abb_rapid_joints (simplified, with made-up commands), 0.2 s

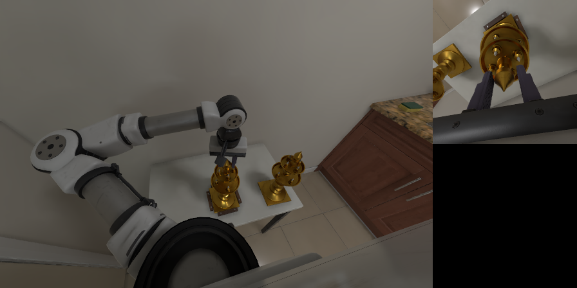R joints -47 98 74 138 73 94 105, 523 -128 314, 1 -1 -100, 31 95 -1, 37. Torso joints 678. Base. Head -14 48. Camera 246 -19 748, 65 -16 -74, -25 -97 0
MoveAbsJ [-46.6,98.4,74.1,138.0,72.9,93.6,104.8], v10, fine, tool0;
g_MoveTo 36.8;
Set_torso [678.0];
Set_base [0.0,0.0,0.0];
Set_head [-14.3,48.0];

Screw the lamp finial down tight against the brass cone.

MoveAbsJ [-47.8,101.7,75.4,137.9,71.4,89.9,80.2], v80, fine, tool0;
Set_base [0.0,0.1,0.0];
